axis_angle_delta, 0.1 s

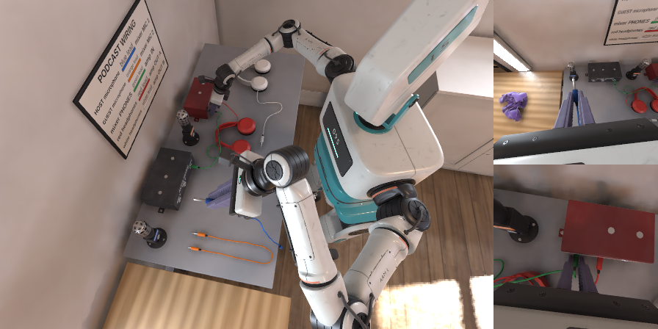R 503 -458 837, 30 -11 -95, -34 -94 0, 12. L 501 141 1237, 57 -12 -81, -21 -98 0, 13. Base. Camera 445 365 1854, -5 -45 -89, -99 15 -1

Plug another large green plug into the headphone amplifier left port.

right position: -0.3 0.2 0.8; rotation: 0.35 0.93 0.11 0.5; gripper: 2.7
left position: -0.5 -2.5 0.8; rotation: -0.06 -0.22 -0.97 3.1; gripper: 0.0
base: 0.0 0.0 0.0
